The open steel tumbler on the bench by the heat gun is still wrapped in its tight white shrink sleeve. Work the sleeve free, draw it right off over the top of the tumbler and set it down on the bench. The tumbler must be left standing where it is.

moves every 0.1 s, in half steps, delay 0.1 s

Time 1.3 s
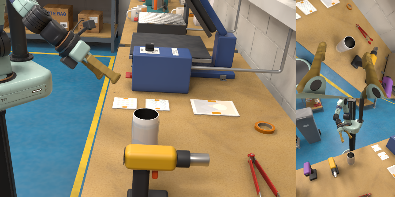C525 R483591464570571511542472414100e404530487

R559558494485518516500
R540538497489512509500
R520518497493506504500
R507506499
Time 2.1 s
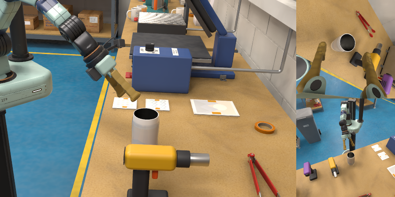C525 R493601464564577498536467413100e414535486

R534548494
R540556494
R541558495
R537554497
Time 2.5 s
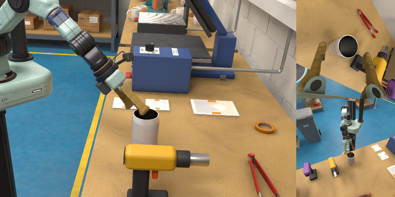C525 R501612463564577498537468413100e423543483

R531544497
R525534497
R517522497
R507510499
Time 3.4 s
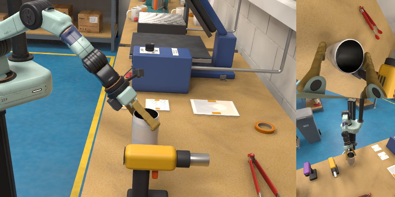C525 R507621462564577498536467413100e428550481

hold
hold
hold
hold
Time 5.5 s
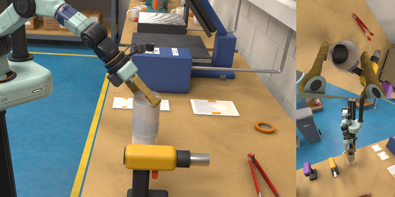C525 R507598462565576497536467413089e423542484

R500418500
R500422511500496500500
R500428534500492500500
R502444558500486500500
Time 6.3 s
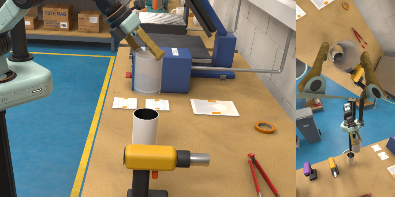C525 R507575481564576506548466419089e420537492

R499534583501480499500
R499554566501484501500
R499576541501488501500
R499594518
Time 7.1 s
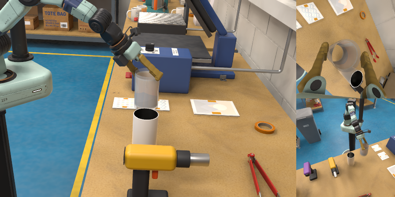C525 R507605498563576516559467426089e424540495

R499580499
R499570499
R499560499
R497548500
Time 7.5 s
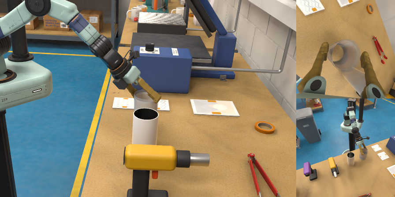C525 R507621498563576516559467426089e430547494

R499536501
R500522500
hold
hold
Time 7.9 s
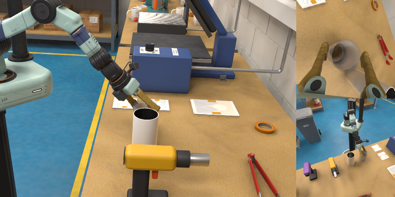C525 R507628498563576516559467426089e432549494

hold
R500502500500500500511
hold
hold
hold
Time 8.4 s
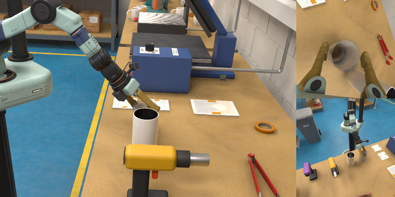C525 R507628498563576516559467426089e432549494

hold
hold
R493488499
R480470497
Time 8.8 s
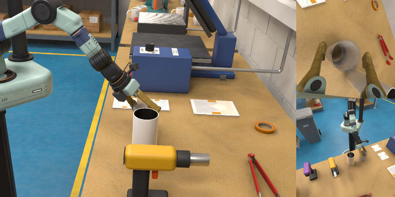C525 R507628498563576516559467426100e431549494

R466446495
R455426492
R446414492
R445412493
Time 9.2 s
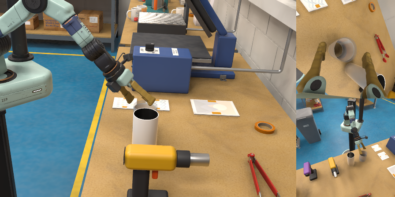C525 R499616497563576516559466426100e420537495

R450422493
R462440493
R476464496
R490486499
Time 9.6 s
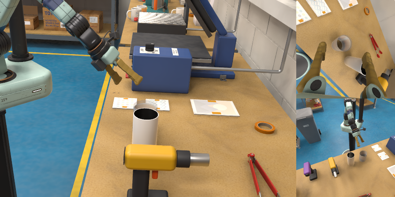C525 R490600495563576515559466426100e409530496

hold
hold
hold
hold
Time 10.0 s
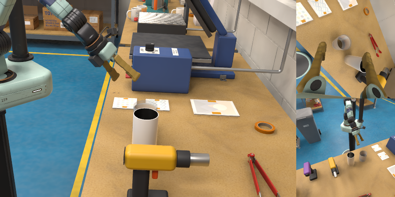C525 R489600495563576516559467426100e409530496

hold
hold
hold
hold
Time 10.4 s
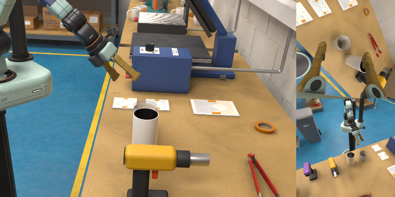C525 R489600495563576516559467426100e409530496

hold
hold
hold
hold
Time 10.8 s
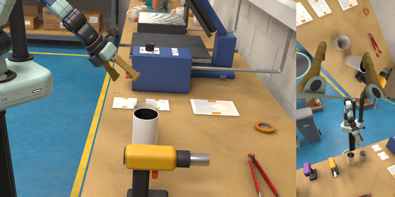C525 R489600495563576516559467426100e409530496

done
